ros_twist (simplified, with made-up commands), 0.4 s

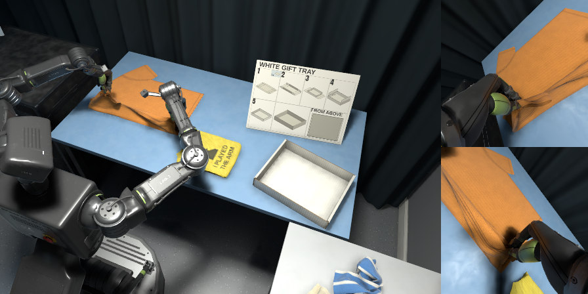R 598 -133 861, -16 -5 -99, 94 31 -17, 0, tips 15 41 125, 22 52 126, 7 51 126, -12 47 122, -27 49 109. L 596 190 912, -17 1 -99, -98 5 17, 0, tips 14 -41 125, 22 -52 126, 2 -51 126, -12 -47 121, -28 -49 109. Base. Camera -270 -669 1892, 59 21 -78, 36 -93 1

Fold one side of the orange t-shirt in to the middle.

right_twist: {linear: {x: 0.051, y: -0.001, z: -0.009}, angular: {x: -0.01, y: 0.03, z: -0.13}}
right_gripper: {position: 0.000}
right_thumb: {thumb_x: 0.000, thumb_y: 0.000, thumb_z: 0.000}
right_index: {index_x: 0.000, index_y: 0.000, index_z: 0.000}
right_middle: {middle_x: 0.000, middle_y: 0.000, middle_z: 0.000}
right_ring: {ring_x: 0.000, ring_y: 0.000, ring_z: 0.000}
right_little: {little_x: 0.000, little_y: 0.000, little_z: 0.000}
left_twist: {linear: {x: 0.067, y: 0.001, z: -0.043}, angular: {x: 0.01, y: 0.06, z: 0.08}}
left_gripper: {position: 0.000}
left_thumb: {thumb_x: 0.000, thumb_y: 0.000, thumb_z: 0.000}
left_index: {index_x: 0.000, index_y: 0.000, index_z: 0.000}
left_middle: {middle_x: 0.000, middle_y: 0.000, middle_z: 0.000}
left_ring: {ring_x: 0.000, ring_y: 0.000, ring_z: 0.000}
left_little: {little_x: 0.000, little_y: 0.000, little_z: 0.000}
cmd_vel: {linear: {x: 0.000, y: 0.000}, angular: {z: 0.000}}
